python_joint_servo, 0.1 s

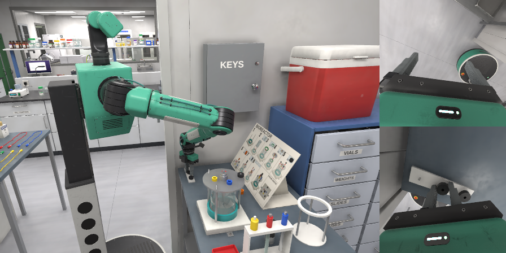R joints 75 22 -121 104 -117 60 76, 437 -71 23, 1 -1 -100, 30 -95 1, 27. L joints 6 64 -7 87 64 -88 0, 482 628 130, 0 0 -100, 0 -100 0, 110. Torso joints 825. Base. Camera -71 -1137 736, 41 84 -35, 90 -44 -2
right.servo_j([1.302, 0.392, -2.107, 1.820, -2.038, 1.055, 1.325])
right.gripper.move(0.027)
left.servo_j([0.111, 1.118, -0.129, 1.510, 1.122, -1.539, 0.001])
left.gripper.move(0.110)
torso.move(0.825)
base.move(0.000, 0.000, 0.000)

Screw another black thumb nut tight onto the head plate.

right.servo_j([1.334, 0.403, -2.101, 1.856, -2.016, 1.071, 1.312])
right.gripper.move(0.000)
left.servo_j([0.110, 1.118, -0.128, 1.510, 1.122, -1.538, 0.001])
